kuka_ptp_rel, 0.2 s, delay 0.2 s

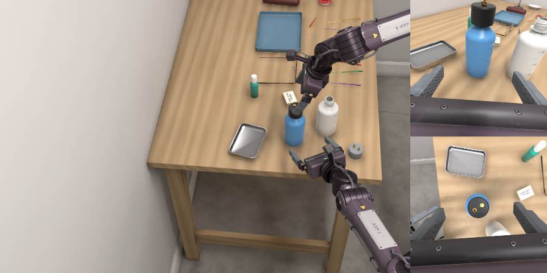R joints -15 136 23 99 -68 26 136, 532 -395 219, 35 -13 -93, -18 -98 7, 110. L joints 90 4 -107 87 -2 -11 -85, 503 -300 87, 31 -90 -31, -94 -33 0, 110. Torso joints 565. Camera 732 727 1450, 5 -63 -78, -100 2 -8

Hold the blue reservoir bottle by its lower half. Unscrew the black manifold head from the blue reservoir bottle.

R: PTP_REL {A1 -5.08, A2 2.32, A3 0.04, A4 -5.15, A5 -0.79, A6 5.37, A7 -0.91}
R: GRIP(72.4)
L: PTP_REL {A1 -1.95, A2 -4.73, A3 -0.23, A4 -6.80, A5 0.33, A6 1.70, A7 -0.44}
L: GRIP(80.0)
